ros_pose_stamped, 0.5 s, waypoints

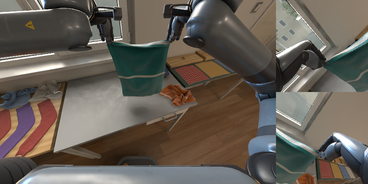R 540 -138 1225, 37 1 -93, 93 -1 37, 0, tips 15 40 123, 24 54 126, 6 46 123, -13 48 121. L 538 112 1223, 37 0 -93, -93 0 -37, 0, tips 16 -36 125, 24 -51 125, 6 -52 125, -13 -48 121. Base. Head 0 50. Camera 127 -2 1372, 64 0 -77, 0 -100 0
right_pose: {position: {x: 0.5396, y: -0.1380, z: 1.2254}, orientation: {x: 0.697, y: 0.693, z: 0.136, w: 0.129}}
right_gripper: {position: 0.0000}
right_thumb: {thumb_x: 0.0155, thumb_y: 0.0403, thumb_z: 0.1234}
right_index: {index_x: 0.0241, index_y: 0.0539, index_z: 0.1258}
right_middle: {middle_x: 0.0056, middle_y: 0.0457, middle_z: 0.1231}
right_ring: {ring_x: -0.0126, ring_y: 0.0479, ring_z: 0.1210}
left_pose: {position: {x: 0.5378, y: 0.1124, z: 1.2232}, orientation: {x: -0.694, y: 0.694, z: -0.134, w: 0.134}}
left_gripper: {position: 0.0000}
left_thumb: {thumb_x: 0.0162, thumb_y: -0.0361, thumb_z: 0.1245}
left_index: {index_x: 0.0238, index_y: -0.0505, index_z: 0.1250}
left_middle: {middle_x: 0.0056, middle_y: -0.0522, middle_z: 0.1254}
left_ring: {ring_x: -0.0126, ring_y: -0.0475, ring_z: 0.1208}
base: {forward: 0.0000, left: 0.0000, turn_left: 0.000}
head: {pan: -0.002, tilt: 0.873}

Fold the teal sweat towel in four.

right_pose: {position: {x: 0.5395, y: -0.1340, z: 1.2258}, orientation: {x: 0.696, y: 0.693, z: 0.135, w: 0.130}}
right_thumb: {thumb_x: 0.0204, thumb_y: 0.0665, thumb_z: 0.1115}
right_index: {index_x: 0.0223, index_y: 0.0356, index_z: 0.1179}
right_middle: {middle_x: 0.0056, middle_y: 0.0409, middle_z: 0.1200}
right_ring: {ring_x: -0.0131, ring_y: 0.0481, ring_z: 0.1210}
left_pose: {position: {x: 0.5370, y: 0.1160, z: 1.2227}, orientation: {x: -0.694, y: 0.694, z: -0.135, w: 0.133}}
left_thumb: {thumb_x: 0.0206, thumb_y: -0.0659, thumb_z: 0.1119}
left_index: {index_x: 0.0228, index_y: -0.0325, index_z: 0.1169}
left_middle: {middle_x: 0.0056, middle_y: -0.0423, middle_z: 0.1203}
left_ring: {ring_x: -0.0121, ring_y: -0.0475, ring_z: 0.1208}
base: {forward: 0.0000, left: 0.0000, turn_left: 0.233}
